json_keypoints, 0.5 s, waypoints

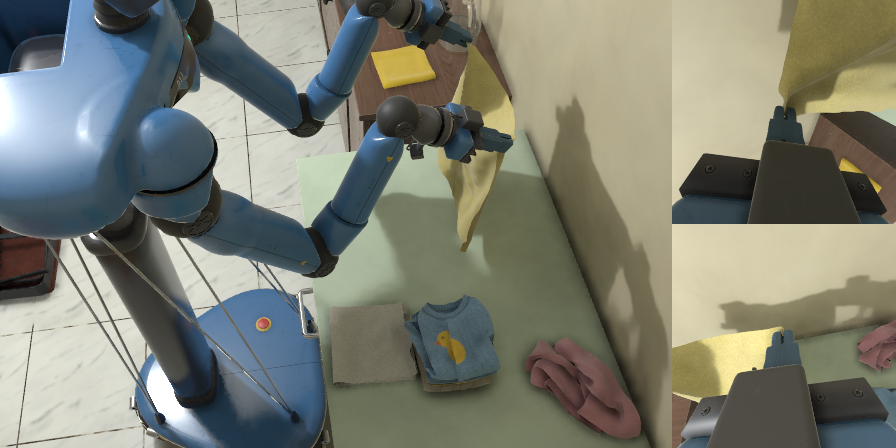R 629 -57 1198, 88 2 -47, 0 -100 -5, 2. L 627 237 1199, 84 0 -55, -55 0 -84, 2. Base. Camera 258 -890 2172, 4 58 -81, 99 -13 -5
{"right": {"points": [522.9, -59.9, 1254.7, 628.6, -46.5, 1198.6, 628.6, -68.1, 1197.5]}, "left": {"points": [526.8, 237.7, 1264.8, 621.3, 237.4, 1190.0, 633.3, 237.3, 1208.5]}, "base": [0.0, 0.0, 0.000]}

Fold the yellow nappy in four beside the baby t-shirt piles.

{"right": {"points": [566.2, -66.4, 1215.3, 670.0, -54.4, 1155.3, 669.9, -74.4, 1154.6]}, "left": {"points": [575.0, 238.6, 1230.8, 663.2, 238.9, 1148.7, 675.5, 238.9, 1164.5]}, "base": [0.3, 0.0, 0.000]}
